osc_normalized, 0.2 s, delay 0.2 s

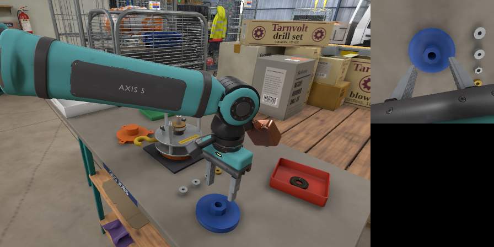R 599 -286 89, 0 1 -100, 1 100 1, 58. Base. Camera 260 -521 454, 61 66 -43, 74 -67 2

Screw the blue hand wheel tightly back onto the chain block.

[-0.001, -0.002, -0.003, 0.000, 0.000, 0.000, -0.06, 0.000, 0.000, 0.000]
